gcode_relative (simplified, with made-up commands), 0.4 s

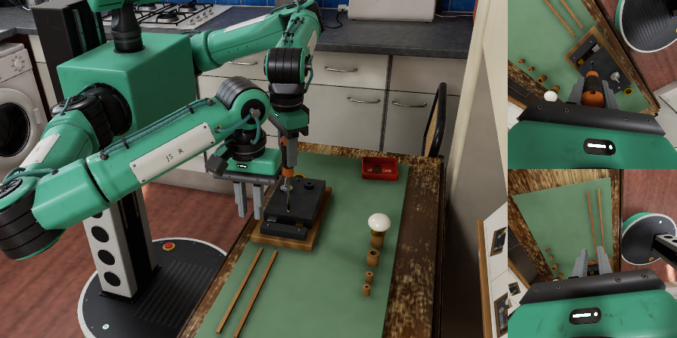R 518 -373 973, 1 0 -100, -100 -4 -1, 19. L 518 -142 958, 0 0 -100, -65 76 0, 31. Base. Camera 785 -1013 1469, -32 80 -51, 94 35 -5

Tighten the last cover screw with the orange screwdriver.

T2 G91 G1 X0.1 Y0.4 Z-0.2 A0.3 B-0.5 C-51.0 S0.0
